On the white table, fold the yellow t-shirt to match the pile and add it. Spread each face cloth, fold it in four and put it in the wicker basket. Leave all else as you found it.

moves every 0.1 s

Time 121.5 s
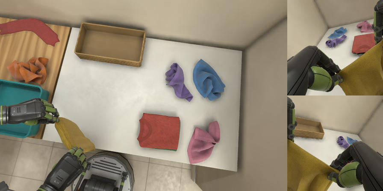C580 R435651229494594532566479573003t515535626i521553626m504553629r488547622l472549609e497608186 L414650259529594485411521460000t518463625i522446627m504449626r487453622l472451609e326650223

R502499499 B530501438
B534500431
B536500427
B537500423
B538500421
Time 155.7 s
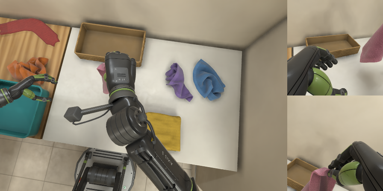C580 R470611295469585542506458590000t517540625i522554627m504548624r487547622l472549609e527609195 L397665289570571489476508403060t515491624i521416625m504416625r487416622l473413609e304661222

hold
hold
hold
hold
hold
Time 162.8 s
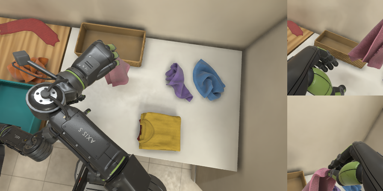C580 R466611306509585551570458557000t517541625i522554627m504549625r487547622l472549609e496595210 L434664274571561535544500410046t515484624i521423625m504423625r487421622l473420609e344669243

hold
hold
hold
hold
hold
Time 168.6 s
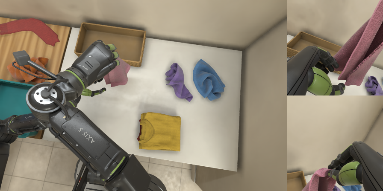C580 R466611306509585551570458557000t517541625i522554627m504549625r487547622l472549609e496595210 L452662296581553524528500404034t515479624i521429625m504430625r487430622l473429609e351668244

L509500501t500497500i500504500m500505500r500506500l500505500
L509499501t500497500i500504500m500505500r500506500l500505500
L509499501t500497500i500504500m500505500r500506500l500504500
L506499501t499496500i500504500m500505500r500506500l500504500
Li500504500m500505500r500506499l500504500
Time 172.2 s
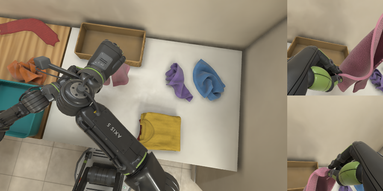C580 R466621309490591541556471578000t517541625i522554627m504549625r487547622l472549609e505601210 L441660303579561507509500400000t516462625i522449626m504453626r487453622l473451609e342661244

R501511503496491502500 L482494508500507505500
R501511502496490502500 L482494508500507505500
R501511502496490502500 L483493508500507505500
R500511502496490502500 L483493509500507505500
R501511503495491501500 L483493509500506505500
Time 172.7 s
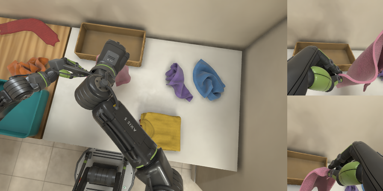C580 R466627310481593531542479588000t517541625i522554627m504548625r487547622l472549609e509607211 L432657307573568497496500400000t516462625i522449626m504454625r487453622l473451609e337656244

R501511503495491501500 L484493509501506505500
R500512502496490501500 L484492509501507506500
R500512502496490501500 L484490510501507506500
R500511502495490501500e498507505 L485490510501506506500
R500512502495490500500 L486490510501506506500
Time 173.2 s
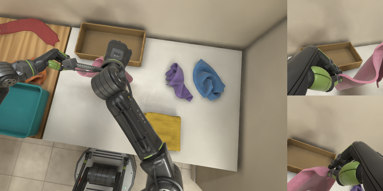C580 R466634312475595519525488596000t517541625i522554627m504548624r487547622l472549609e510612213 L423653313565575490484500401000t516462625i522449626m504454625r487453622l473451609e337651245

R500511502496490500500 L486490511501506506500
R500512502496490500500 L486489512501506507500
R500512502495490500500 L486488512502506507500
R500512502496491500500 L488488510502506506500
R500510501497492500500 L489489509502505506500
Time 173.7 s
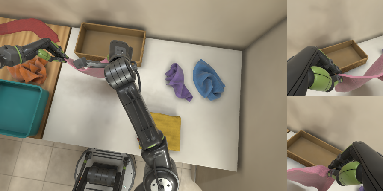C580 R466641313473596507508495600000t517541625i522554627m504548624r487547622l472549609e508617217 L415648319554583485473500404000t516462625i522449626m504455625r487453622l473451609e342643246

R500508500497493499500 L491490508502504506500
R500506500497494499500 L492492507502504505500
R500505500498495500500 L494494505501503503500
R500504500498496500500 L496495503501502502500
L498496501
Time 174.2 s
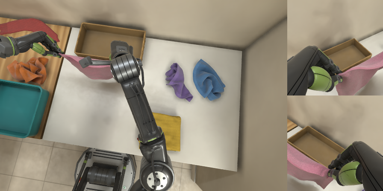C580 R466645314474597499498500600000t517541624i522555627m504548624r487547622l472549609e505620220 L412645323548586484468500405000t516462625i522449626m504455625r487453622l473451609e347637247

L499498499
R500499498
hold
hold
hold
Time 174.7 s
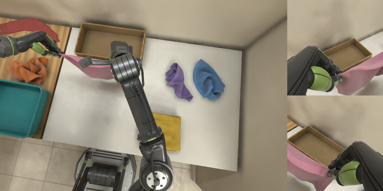C580 R466645314474597499498500600000t517541624i522555627m504548624r487547622l472549609e505620220 L412645323548587484468500405000t516462625i522449626m504455625r487453622l473451609e347637247

hold
hold
hold
hold
hold
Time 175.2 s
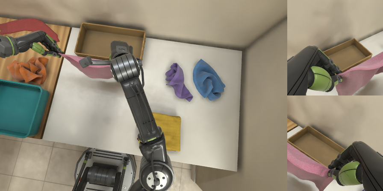C580 R466645314474597499498500600000t517541624i522555627m504548624r487547622l472549609e505620220 L412645323548586484468500405000t516462625i522449626m504455625r487453622l473451609e347637247

hold
hold
hold
hold
hold
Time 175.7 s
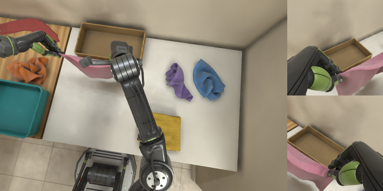C580 R466645314474597499498500600000t517541624i522555627m504548624r487547622l472549609e505620220 L412645323548586484468500405000t517462625i522449626m504455625r487453622l473451609e347637247

hold
hold
hold
hold
hold
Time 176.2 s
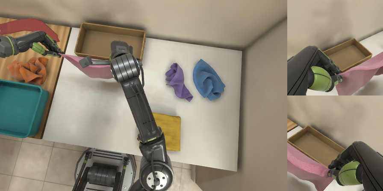C580 R466645314474597499498500600000t517541624i522555627m504548624r487547622l472549609e505620220 L412645323548586484468500405000t517462625i522449626m504455625r487453622l473451609e347637247

hold
hold
hold
hold
hold
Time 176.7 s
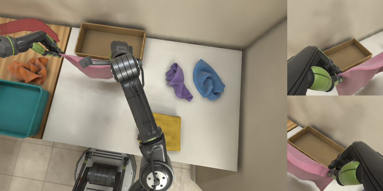C580 R466645314474597499498500600000t517541624i522555627m504548624r487547622l472549609e505620220 L412645323548586484468500405000t517462625i522449626m504455625r487453622l473451609e347637247

hold
hold
hold
hold
hold
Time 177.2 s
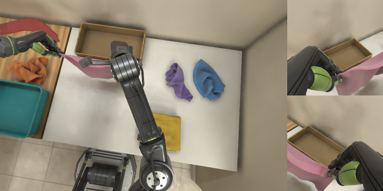C580 R466645314474597499498500600000t517541624i522555627m504548624r487547622l472549609e505620220 L412645323548586484468500405000t517462625i522449626m504455625r487453622l473451609e347637247

hold
hold
hold
hold
hold
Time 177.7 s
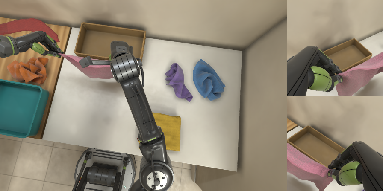C580 R466645314474597499498500600000t517541624i522555627m504548624r487547622l472549609e505620220 L412645323548586484468500405000t517462625i522449626m504455625r487453622l473451609e347637247

hold
hold
hold
hold
hold
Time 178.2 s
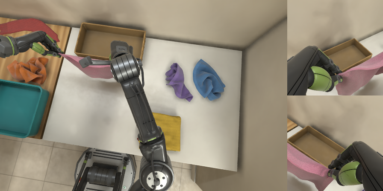C580 R466645314474597499498500600000t517541624i522555627m504548624r487547622l472549609e505620220 L412645323548586484468500405000t517462625i522449626m504455625r487453622l473451609e347637247

hold
hold
hold
hold
hold
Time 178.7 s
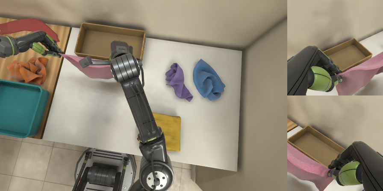C580 R466645314474597499498500600000t517541624i522555627m504548624r487547622l472549609e505620220 L412645323548586484468500405000t517462625i522449626m504455625r487453622l473451609e347637247

hold
R501500501502500499500 L501499501501500501500
R503502504504500499500 L502500504503500502500
R505504506505500498500 L504501506506500502500
R507505507506500497500 L505503508508500503500
R508506508508500497500 L506504509509500504500
